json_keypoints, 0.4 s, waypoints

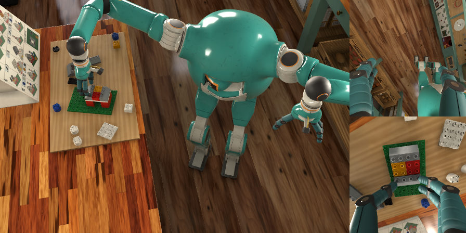R 306 -531 908, 2 -1 -100, 99 10 2, 44, tips 0 -31 146, 12 31 147, -12 31 147. L 371 296 1032, 1 0 -100, 0 -100 0, 126, tips 0 75 145, 12 -74 147, -12 -74 147. Base. Camera 1152 112 2158, -53 -17 -83, -29 96 -1
{"right": {"points": [303.9, -530.5, 1028.0, 273.9, -534.5, 907.5, 338.0, -527.9, 908.6], "thumb": [0.0, -30.9, 145.8], "index": [11.5, 30.5, 146.8], "middle": [-11.5, 30.7, 147.1]}, "left": {"points": [370.0, 296.2, 1152.3, 370.7, 223.1, 1032.3, 370.8, 369.2, 1032.3], "thumb": [0.0, 75.1, 145.4], "index": [11.5, -74.0, 146.6], "middle": [-11.5, -74.0, 146.6]}, "base": [0.0, 0.0, 0.000]}

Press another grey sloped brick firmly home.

{"right": {"points": [305.4, -535.9, 1028.3, 285.9, -533.3, 908.3, 325.4, -538.0, 908.3], "thumb": [0.0, -15.0, 143.4], "index": [11.5, 17.0, 144.9], "middle": [-11.5, 15.4, 145.2]}, "left": {"points": [371.2, 295.9, 1152.4, 371.2, 222.8, 1032.4, 371.1, 368.9, 1032.4]}, "base": [0.1, 0.1, 0.000]}
